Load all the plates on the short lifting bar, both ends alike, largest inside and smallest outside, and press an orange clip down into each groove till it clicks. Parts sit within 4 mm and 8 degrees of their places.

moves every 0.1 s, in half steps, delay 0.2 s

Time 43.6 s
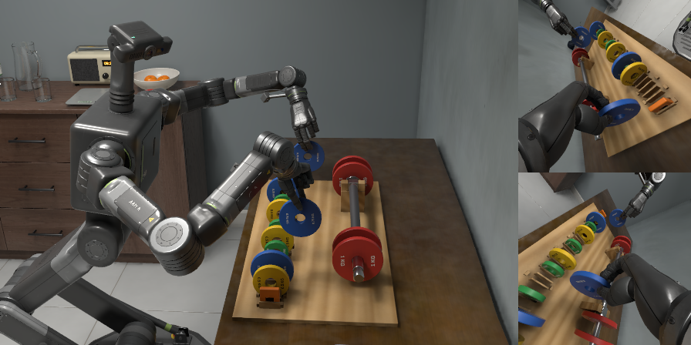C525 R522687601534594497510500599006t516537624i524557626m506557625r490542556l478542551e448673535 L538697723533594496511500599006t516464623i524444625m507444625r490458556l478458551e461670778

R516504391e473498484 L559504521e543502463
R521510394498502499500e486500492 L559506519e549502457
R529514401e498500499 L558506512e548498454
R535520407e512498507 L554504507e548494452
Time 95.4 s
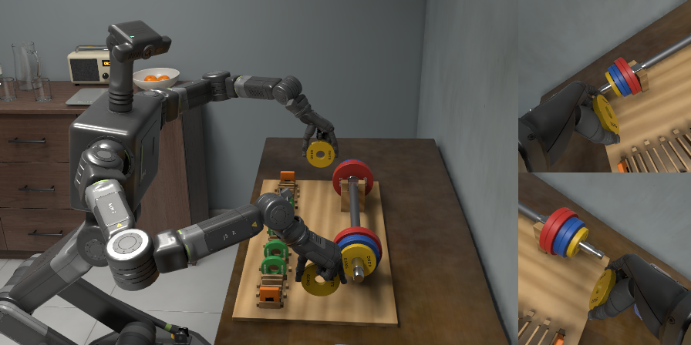C525 R534710555501599514599501489062t515493624i516594627m506545562r490543556l478542551e435673527 L548701719498599486401500511057t515502625i515405626m506455562r490458556l478458551e462663778

R553504490 L561518546
R544504496 L561528527
R537500501 L558534512t502465498i501531500r500499500
R527498509 L549532496
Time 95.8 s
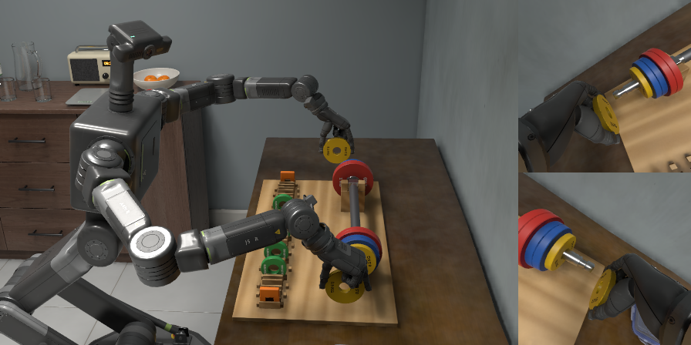C525 R546712553501599514599500489062t515493624i515594627m506545562r490543556l478542551e444675532 L562706730498599486401499511057t515502625i515405626m506455562r490458556l478458551e467665774

R517496515 L533522487
R505496515 L514508480e522500478
R498494511 L501498479e512496488
R497494510t503541499i501477501 L496492484e506498494
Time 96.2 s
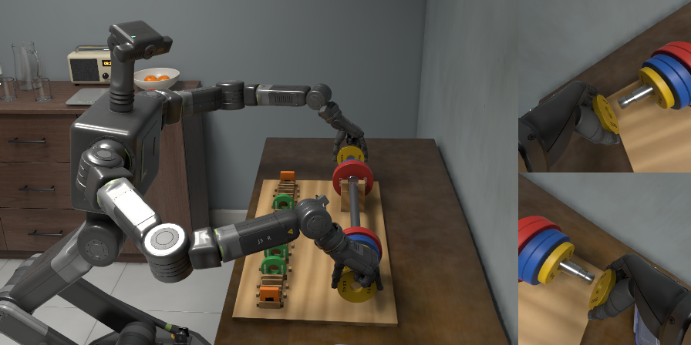C525 R551713555502599514599500489062t515493624i515594627m506545562r490543556l478542551e449675536 L570713728498599486401499511057t515501625i514405626m506455562r490457556l478458551e474668768

L496494491
hold
hold
hold
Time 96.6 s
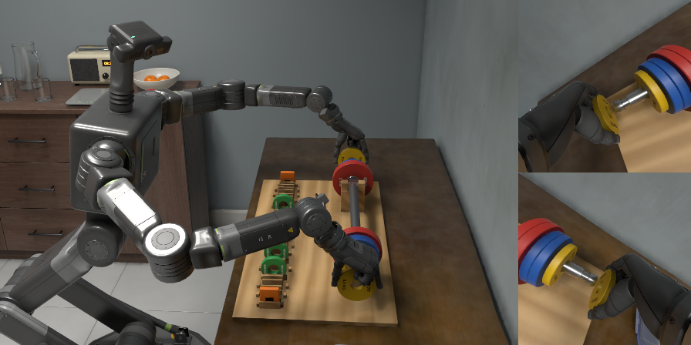C525 R551713556502599514599500489062t516493624i515594627m506545562r490543556l478542551e449676536 L570713726498599486401500511057t515501625i514405626m506455562r490457556l478458551e474667767

R497494501
hold
Rt501541499 L496494500
R497494498
L497494498
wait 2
L497494501
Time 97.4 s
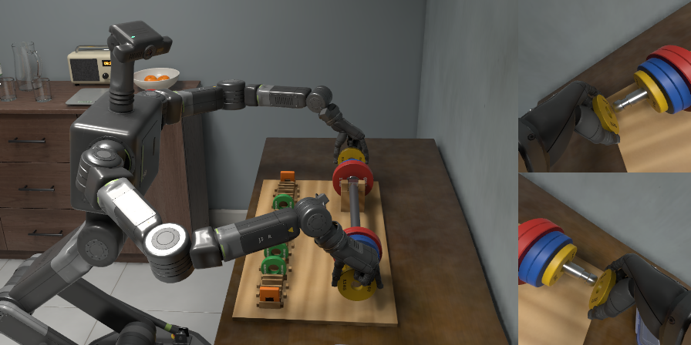C525 R551713556502599514599500489061t516493624i515595627m506545562r490543556l478542551e449676536 L570713726498599486401500511057t515501625i514405626m506455562r490457556l478458551e474667767

R500494504 L497494498
R503492511 L496492491
R504490516 L497492482
R503490518 L495492476
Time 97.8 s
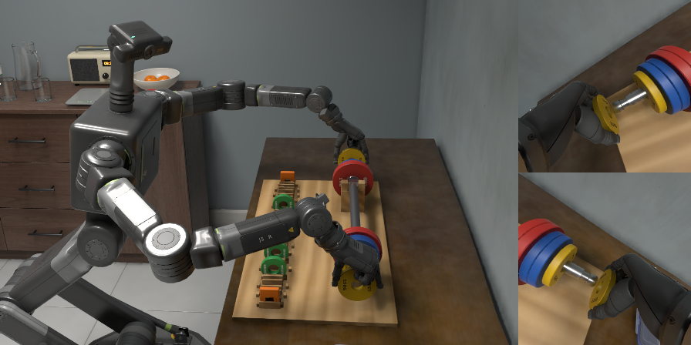C525 R551713557502599514599500489061t516493624i515595627m506545562r490543556l478542551e450676536 L570713725498599486401500511057t515501625i514405626m506455562r490457556l478458551e474667767

R503492523 L494494475
R501494529 L493494473
R502494532 L494494471
R501494533 L495494469
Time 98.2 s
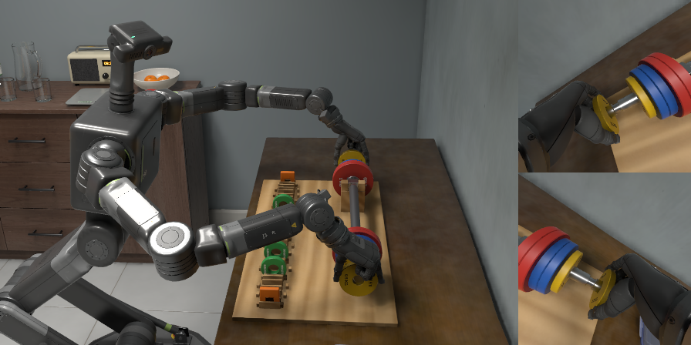C525 R553712562502599514599500489061t515493624i515595627m506545562r490543556l478542551e451676538 L569712719498599486401500511057t515501625i514405626m506455562r490457556l478458551e475668766

R500492531t502542499i501478501 L493494468
R501492533 L493492468
R500494535 L492492467
R501494540 L491494460
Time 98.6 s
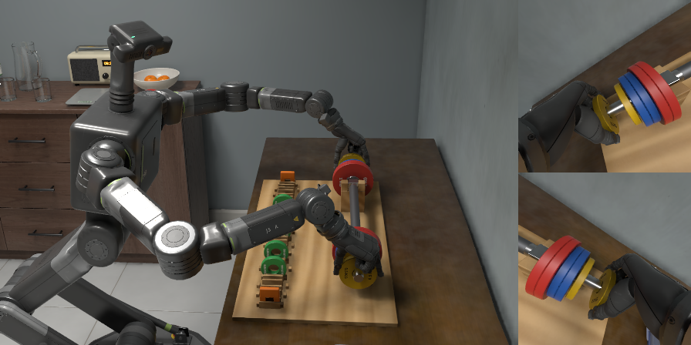C525 R553712569502599514599500489061t515494624i515595627m506545562r490543556l478542551e454676540 L569712713498599486401500511057t515501625i514405626m506455562r490457556l478458551e477668764

R503492539e517496515 L493494461500500500500
R500492531e514496511 L494494471t501465498i503531500
R499492518e509498508 L495492481e509494489
Re506500506 Le506494494
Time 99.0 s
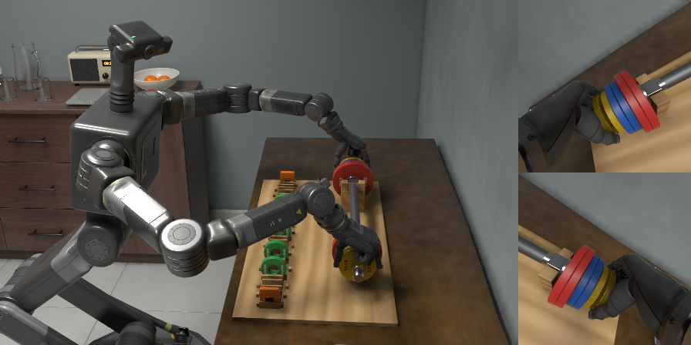C525 R554712576502599514599500489061t515494624i515595627m506545562r490543556l478542551e456676542 L568712705498599486401500511057t515501625i515405626m506455562r490457556l478458551e479668761

hold
hold
hold
hold
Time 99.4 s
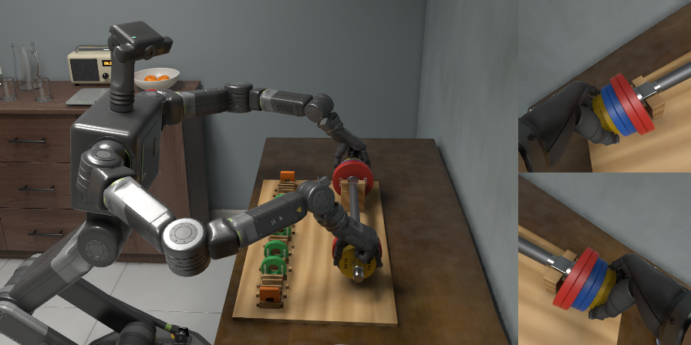C525 R554712577502599514599500488061t515494624i515595627m506545562r490543556l478542551e456676542 L568712704498599486401500511056t514501625i515405626m506455562r490457556l478458551e480667761

R496496502t502528502i500486502 L497496498t502477501i501520502
R497494501t500506501i500497501 L497494501t500495501i500505501
Rt500499500i500501500 Lt500501500i500499500
R497488501t500499500i500502500 L497488501t500501500i500499500
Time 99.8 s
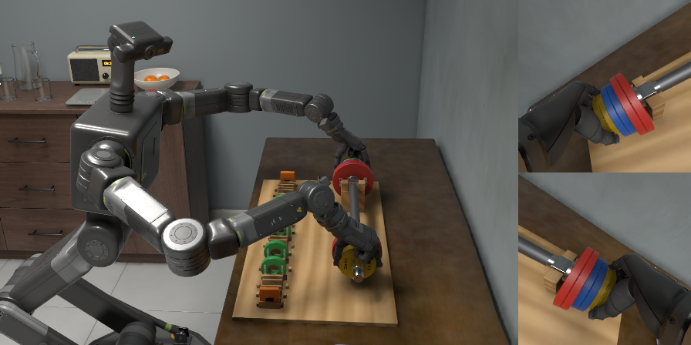C525 R554712577502599514599500489062t515493624i515595627m506545562r490543556l478542551e456677542 L568713704498599486401500511058t514502625i515404626m506455562r490457556l478458551e480668761

R496480495t500498500i500503499 L497476505t500501500i500499500
R495468492t500498500 L498462511t500502500i500499500
R488454488t500494499i500505499m500499503r500499502l500499501 L495448513t500507499i500494499m500501503r500501502l500501501
R476444490t500496499i500508498m500499507r500496504l501497503 L484440511t501507499m500502507r500500504l500502504
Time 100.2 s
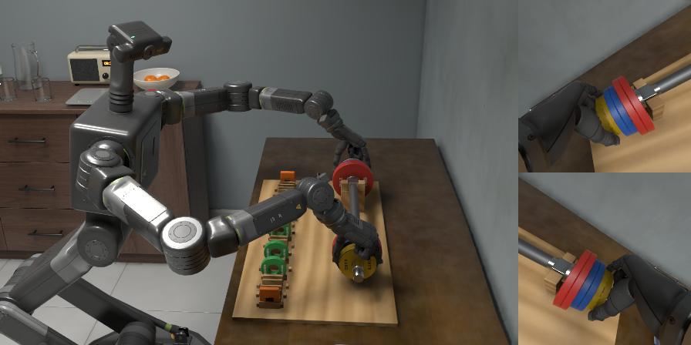C525 R554708576502599514599500489064t514491623i515595627m506545562r490543556l478542551e457675542 L568708705498599486401500511061t514504624i515402626m506455562r490457556l478458551e480666761

R459446494i500509498m500498507r500499505l501498505 L464438502t501505499i500495499m500501509r500501504l500501503
R446452500t501501500m500499507r500499503 L444442492t501502499l501502503e481474524
R432466508i501504499m500500505r500501504l500500502 L427456482m500500505r500503504l501501504
R420480517i500503499m500501504r500501503l500500502e455492466 L416470473m500500503r500502504l501501504
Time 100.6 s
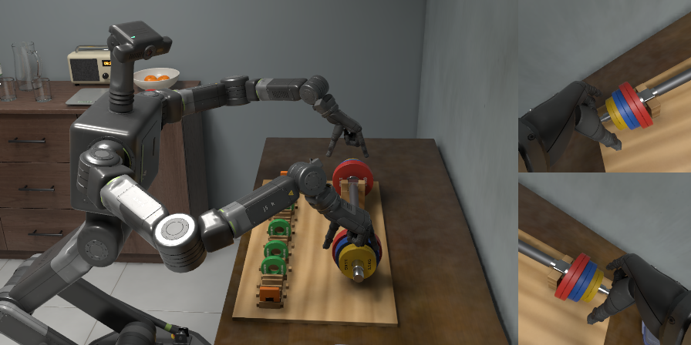C525 R546697575502599514599500489070t515487623i515602625m506543570r490541561l479539555e452671538 L561695706499599486401500511070t515511623i515396624m506457571r490458560l478460555e477661765

R416498524r500501503e454496468 L409490465t500501500r500501505l500499503
R416510531r500500502 L409504457r500500502l500500502
R416522539l501500502 L410522451r500500502
R418528544r500499501 L412532448
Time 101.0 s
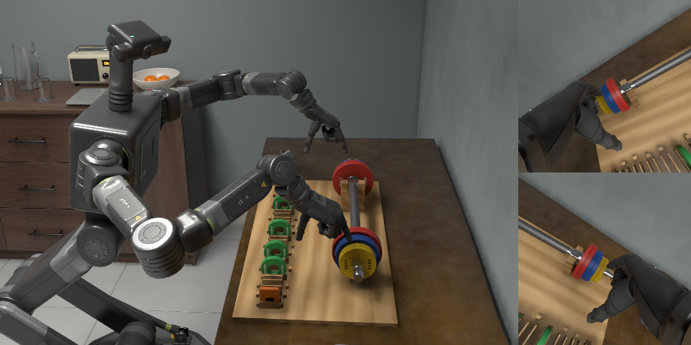C525 R529696580502599514599499489071t515488623i515605624m506544574r490542564l478539557e442671530 L542693698499599486401500511072t515512623i515395624m506457574r490460565l478461559e471660770

R421532543r500499501 L414538449
R426532542l500500501 L419538449
R435534538r500499501 L424540452e512510488
R448532532 L436536459
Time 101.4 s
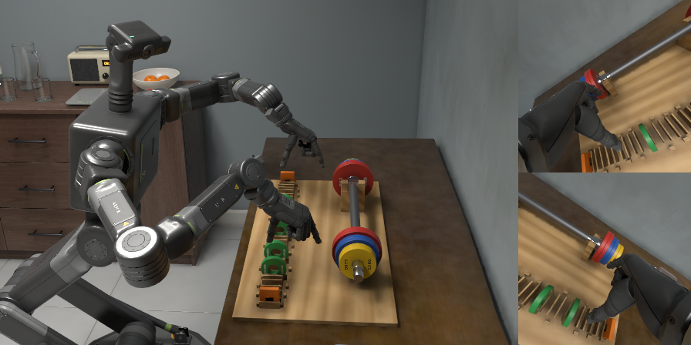C525 R512703589502599514599499489071t515488623i515605624m506544574r490541565l479539559e435673527 L524701687499599486401500511071t515512623i515395624m506457574r490460566l478461560e471663770

R463532522 L453536470
R476530513 L467536481
R489524507 L484530492
R496518502 L494522499
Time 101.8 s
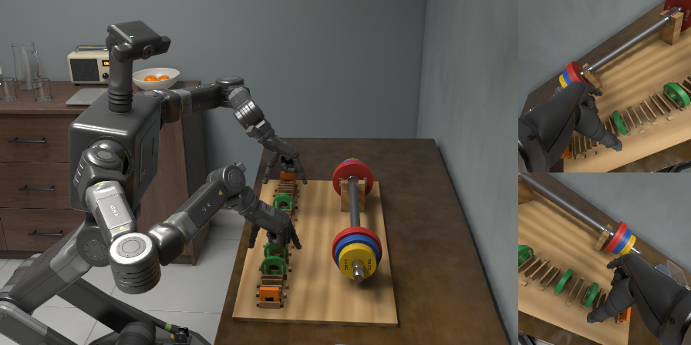C525 R504711594502599514599500489071t515488623i515605624m506544574r490540566l479539559e432676526 L514709680498599486401500511071t515512623i515395624m506457574r490460566l478461560e474666768

hold
L500502500
hold
hold
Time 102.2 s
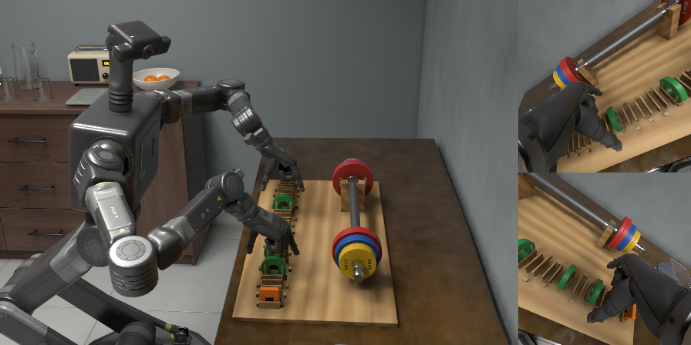C525 R503713594502599514599500489071t515488623i515605624m506544574r490540566l479539559e432677526 L513712680498599486401500511071t515512623i515395624m506457574r490460566l478461560e474668767

hold
hold
L499496502
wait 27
R499518502e498500499 L500518500
R499536502 L500538500
R499546502 L497550501500502500500
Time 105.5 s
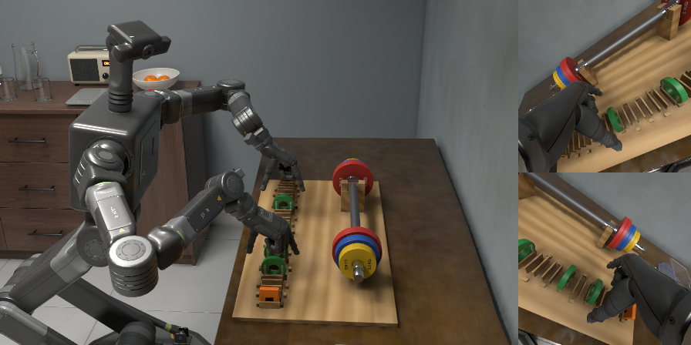C525 R503715595502599514599500489071t515488623i515605624m506544574r490540566l479539559e432677526 L513714680498599486401500511071t515512623i515395624m506457574r490460566l478461560e474669767

R499548502 L497550501
R497538501 L497540501
R497522501 L499524502
R498510499500502500500 L499510502
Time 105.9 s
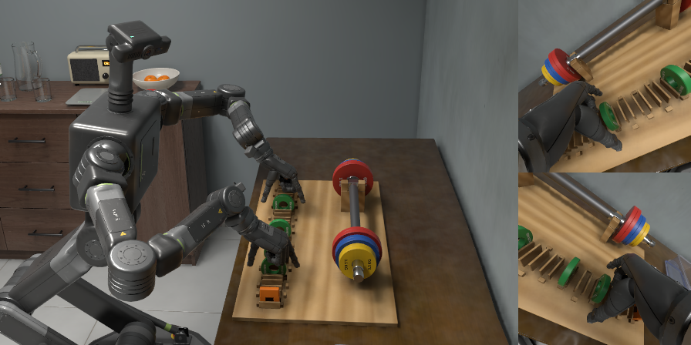C525 R504724595502599514599500489071t515488623i515605624m506544574r490540566l479539559e431681527 L513724680498599486401500512071t515512623i515395624m506457574r490460566l478461560e473674767

hold
hold
R499496502
hold
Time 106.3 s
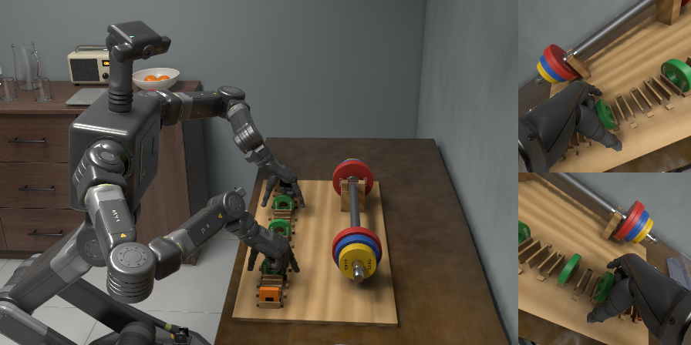C525 R503726595502599514599500488071t515488623i515605624m506544574r490540566l479539559e430681527 L513726680498599486401500512071t515512623i515395624m506457574r490460566l478461560e472675767

Rt499506502i500498501 Lt500499500i500506501
Rt500513502i500493502 Lt500493502i500513502
Rt500517501i500489501 Lt500489501i500516501
Rt500512500i500487501 Lt500485501i500514501
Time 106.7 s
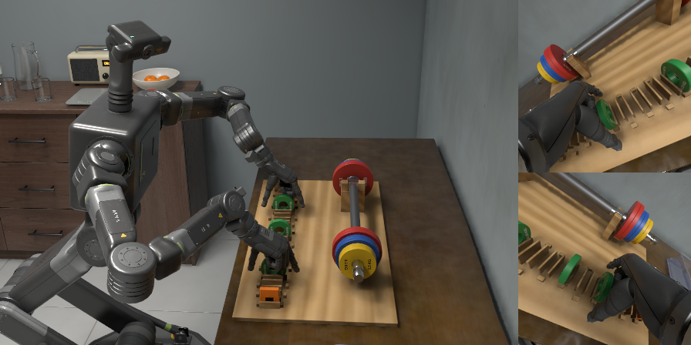C525 R504726595502599514599500488065t515494624i515602625m506544574r490540566l479539559e430681527 L513726680498599486401500512066t515510624i515401625m506457574r490460566l478461560e472674767

Rt500509500i500489500 Li500512500
Rt500511500i500489500 Lt500490500i500512500
Rt500514500i500490500 Lt500489500i500498500
Rt500499500i500490500 Lt500489500
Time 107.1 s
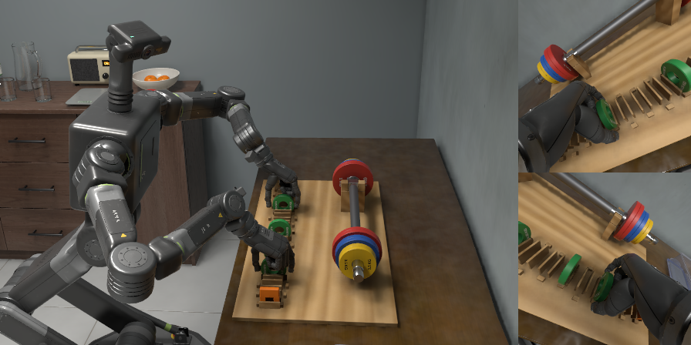C525 R504726595502599514599500488042t515509625i515587626m506544574r490540566l479539559e430681527 L513726680498599486401500512043t515495625i515417626m506457574r490460566l478461560e472674767

Rt500508500i501492500m500500499r500500499 Lt500494500i501510499r500500499l501500499
Rt501520497i502480498m500500497r500500497l500500498 Lt501486499i502527496m500500497r500500497l501499498
Rt502534493i503471495l501500497 Lt502474496i504537492l501499497
Rm500500497r500500497 Lt502470496m500500497r500500497
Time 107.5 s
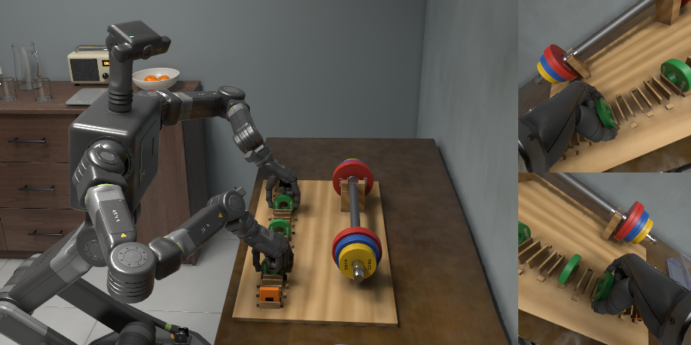C525 R504726595502599514599500488039t515510625i515584626m506544573r490540565l479539559e430681527 L513726680498599486401500512040t515492625i515417625m506457573r490460565l479461559e472674767

Rt502534493i503468494m500500497r500500497l501501497 Lt502467494m500500497r500500497l501500498
Rt502533493i503468493m500500497r500500497 Lt503467494m500500497r500500497l501500498
Rm500500497r500500497l500500498 Li502533492m500500497r500500497l500500498
R497488501m500500497r500500497l500500498 L498486499
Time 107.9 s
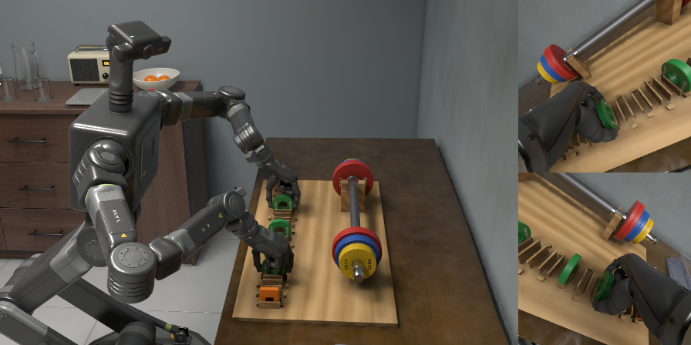C525 R504726595502599514599500488038t515511625i516584626m506544569r490540561l479540555e430681527 L513726680498599486401500512039t514491625i516419625m506457569r490460562l479460556e472675767

R497476501 L498470499i503533492m500500497r500499497l500500498e504482500
R498460499t503533493m500500497r500501498l500501498 L500454500e506472501
R498448499 L498442503m500500497r500499498l500499498
R504450493 L506446513
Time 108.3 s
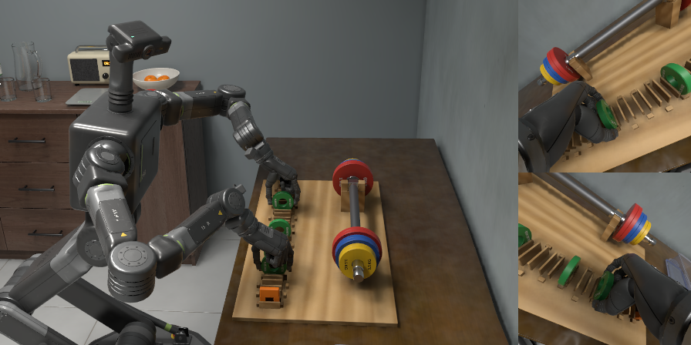C525 R503722595502599514599500488038t515511625i516584626m506544566r490540558l479540553e431680527 L513721680498599486401500512039t515492625i515419625m506456566r490460558l479460553e473671768

R510458487m500501498r500501499l500501499 L518456525m500499498r500499498l500499498
R520470470 L535470547
R532476454 L549478566
R541482438t503533493r499501499 L557488580m500499499r499498499l500499500
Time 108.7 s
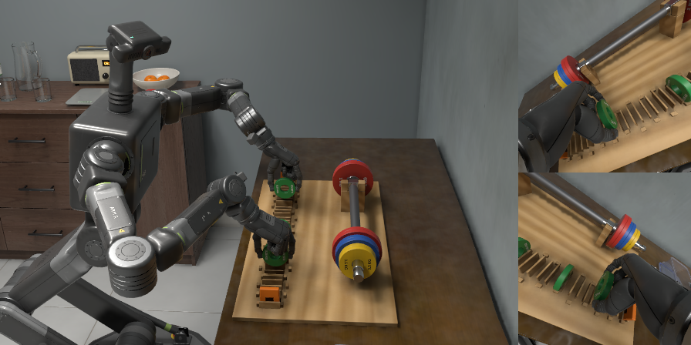C525 R506714591501599514599500488038t515511625i516584626m506545563r490541557l478541552e431676526 L517712685498599486401500512040t515492625i515419625m506456563r490459556l478459551e470667771

R548490431 L561494585
R551496426e493488496 L564498587
R553498422e498488496 L564498587
R553498422 L564498587
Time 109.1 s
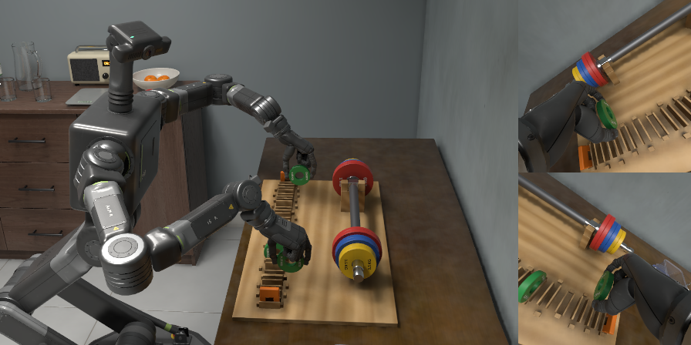C525 R516712577501599514599501488038t515511625i516584626m506545563r490542556l478541551e429674525 L531711703498599486401499512040t515492625i515419625m506455562r490457556l478458551e462665778

R554498425 L563498586e488492509
R554496432 L563496582
R556498438 L565498578
R558500453 L565502560
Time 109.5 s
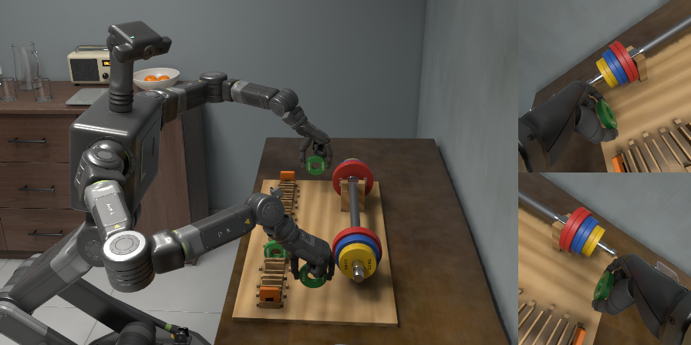C525 R529712561501599514599500488038t515511625i516584626m506545563r490542556l478541551e431673525 L545711721498599486401500512040t515492625i515419625m506455562r490457556l478458551e459664780

R563498465 L569500541
R561496480 L570500519
R557496490 L571500503
R546496502 L560500489501498498500
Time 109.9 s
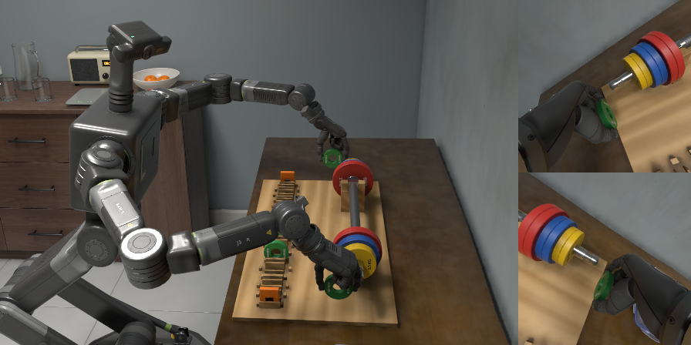C525 R542713553501599514599501488038t515511625i516584626m506545563r490542556l478541551e441675530 L560712731498599486401499512040t515492625i515419625m506455562r490457556l478458551e466665775

R533496511 L544498482e539498463
R517496515 L522494478
R504494516 L503492479
R497494512 L496496484
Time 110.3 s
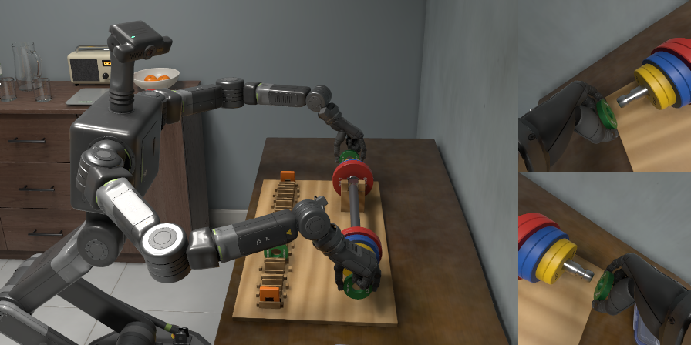C525 R550713554501599514599500488038t515511625i516584626m506545563r490542556l478541551e448675535 L571713728498599486401500511040t515492625i515419625m506455562r490457556l478458551e474666768

R498496508t504533493r500501499
hold
L498496499
hold
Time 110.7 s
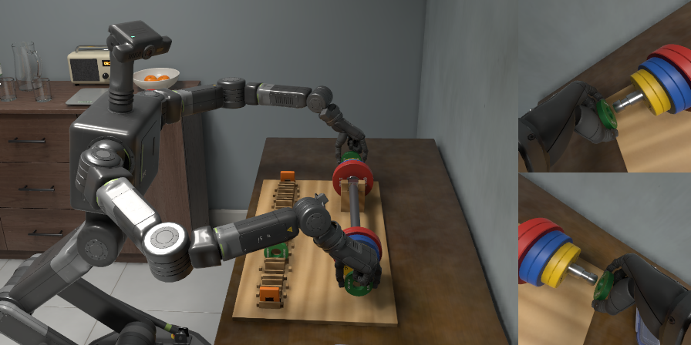C525 R550713556502599514599500488038t516511625i516584626m506545563r490543556l478541551e449675535 L570713726498599486401500511040t515492625i515419625m506455562r490457556l478458551e474666767

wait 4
L496494500
hold
hold
hold
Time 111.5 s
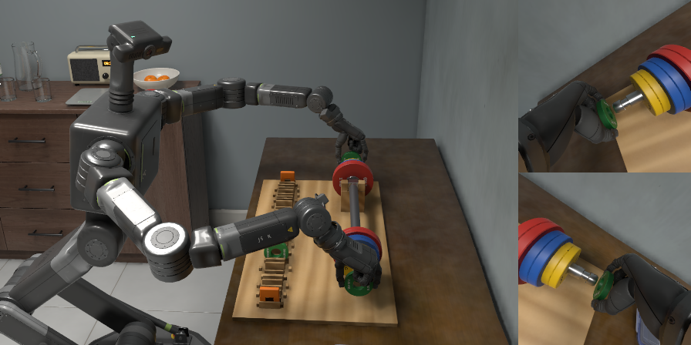C525 R550713556502599514599500488038t517511625i516584626m506545563r490543556l478541551e449675535 L570713726498599486401500511040t515492625i515419625m506455562r490457556l478458551e474666767

R500496507 L500496493
R501496514 L500496484
R501496522 L499496478
R500496523 L495496476
R501494529 L493496473
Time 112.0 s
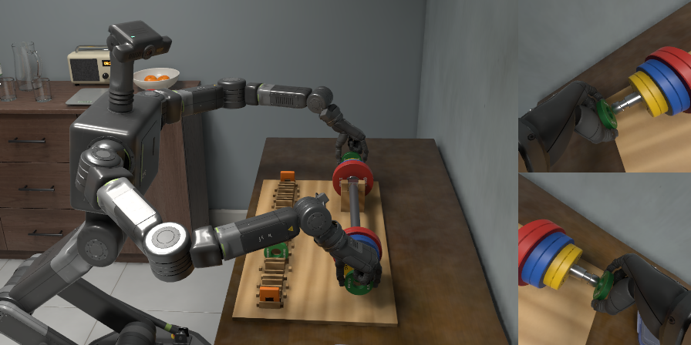C525 R551713558502599514599500488038t517511625i515584626m506545563r490543556l478541551e450675536 L571713724498599486401500511040t515492625i515419625m506455562r490457556l478458551e475666766

R501496529t501533493 L494496471
R502496532 L493496468
R502496532 L493496468
R502494532e511496509 L493496468
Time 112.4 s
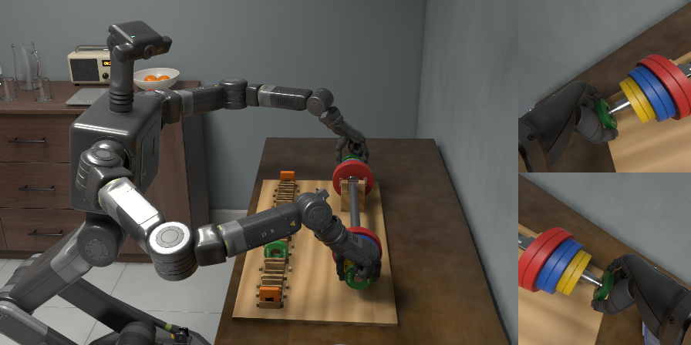C525 R552713564502599514599500488038t516511625i515584626m506545563r490543556l478541551e452676538 L570713718498599486401500511040t515492625i515419625m506455562r490457556l478458551e477666765

R500496531e511496509 L493496468
R501496529e511498509 L494494471
R500496523 L494496478
L496496488
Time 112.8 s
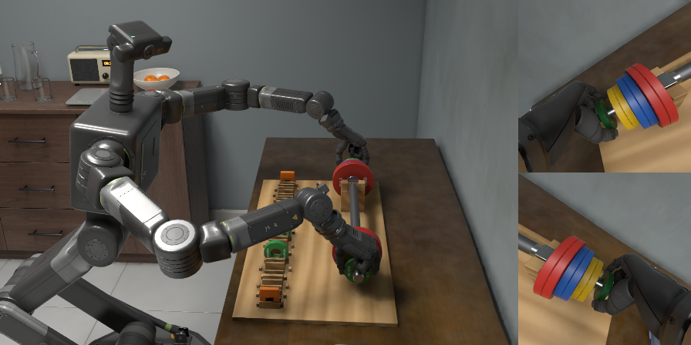C525 R552713571502599514599500488038t516511625i516584626m506545563r490543556l478541551e454675540 L569713711498599486401500511040t515492625i515419625m506455562r490457556l478458551e478666762

R498494503
hold
hold
L498496499t500483499i501517498
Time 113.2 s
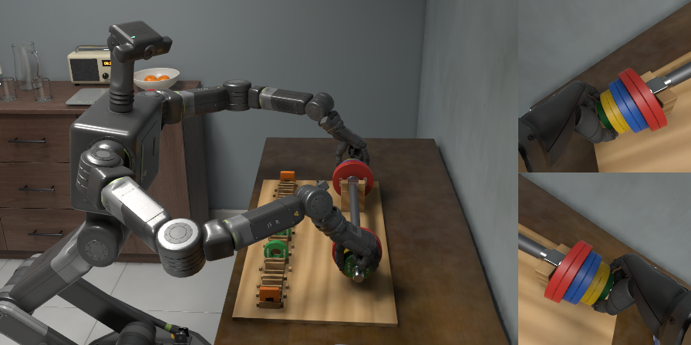C525 R553713573502599514599500488038t516511625i516584626m506545563r490543556l478541551e454675540 L569713709498599486401500511040t515492625i515419625m506455562r490457556l478458551e479666762

Lt500499500i500501500
L498494499t500501500i500499500
L497490501t500501500i500499500
L499476506t500501500i500499500
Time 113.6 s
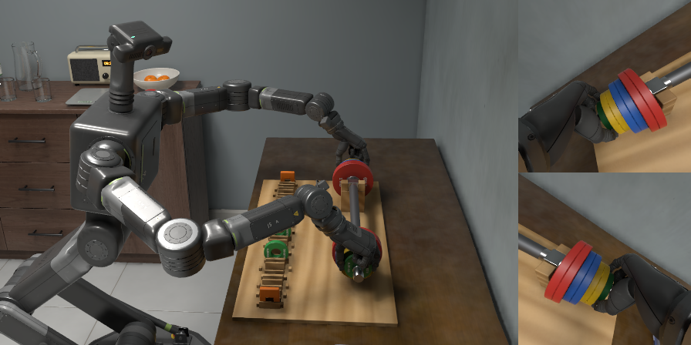C525 R553713573502599514599500488038t516511625i516584626m506545563r490543556l478541551e454675540 L569713708498599486401500511043t515494625i515417625m506455562r490457556l478458551e479666762

L497462512t500502500i500498500e502480501
L495448516t500507500i500491500m500501504r500502504l501502502
L489442514t500507500i500489500m500502507r500501504l500501503
L478444501t500505500i500492500m500501508r500502507l501502505
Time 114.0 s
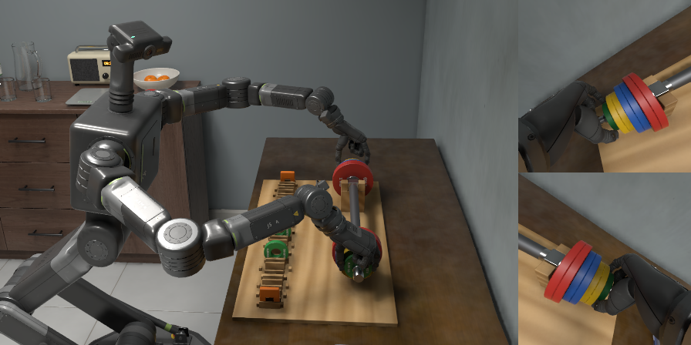C525 R553713573502599514599500488038t516511625i516584626m506545563r490543556l478541551e454675540 L569706710499599486401500511048t515497625i515413625m506455563r490458556l478459552e478663763

L466448482t500501500m500500507
L450452459m500500505r500500504
L437456442r500500502l500500502
L430468430r500500502e501482498
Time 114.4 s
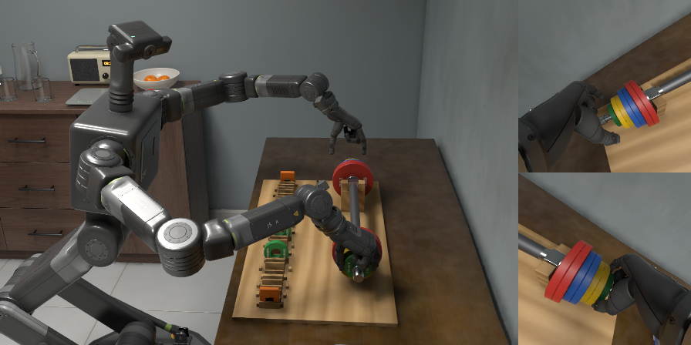C525 R553713573502599514599500488038t516511625i516584626m506545563r490543556l478541551e454675540 L562695707499599486401500511056t515501625i515405625m506456573r490459563l479461557e476659765

L428482425l500500502e507484492
L429498420r500500502
L432510420
L433518421l501500501
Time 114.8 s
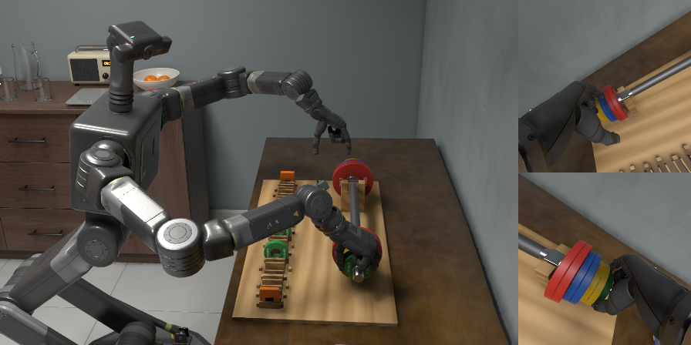C525 R552713573501599514599500488038t516511625i516584626m506545563r490543556l478541551e454676540 L547691691499599486401500511056t515501625i515405625m506457574r490459565l478461559e477656764

L432522420
L435522422e527502463
L434524419
L436524420
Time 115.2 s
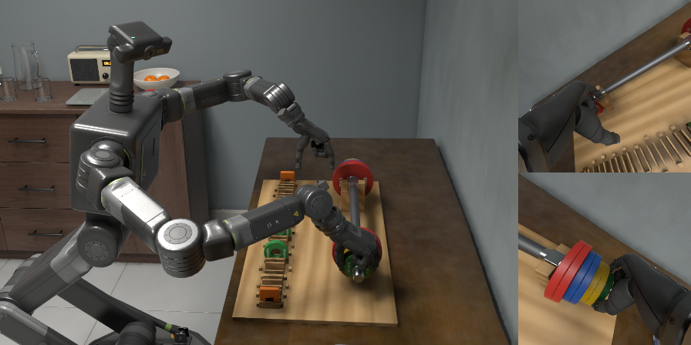C525 R553713573502599514599500488038t516511625i516584626m506545563r490543556l478541551e454675540 L533696674499599486401500511056t515501625i515405625m506457574r490459566l479461560e482657758

L437524423
R499496502 L435524422
L439524426e529508431
L442526433e526508434
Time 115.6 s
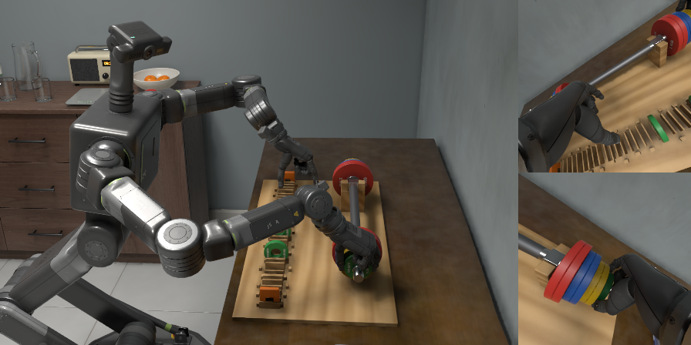C525 R553713573502599514599500488038t516511625i516584626m506545563r490543556l478541551e454675540 L520701656499599486401500511056t515501625i515405625m506457574r490459566l479461560e490660745

L452526444e520512440
L465528461
L478528475
L487526490
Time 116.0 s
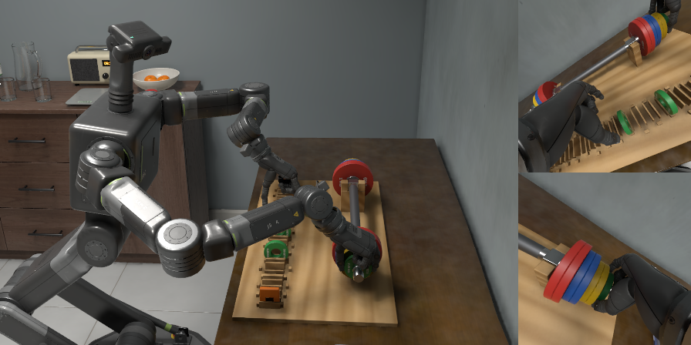C525 R553713573502599514599500488038t516511625i516584626m506545563r490543556l478541551e454675540 L510708643498599487401500511056t515501625i515405625m506457574r490459566l479461560e494662732

L496520500
hold
L499500502
L499498502
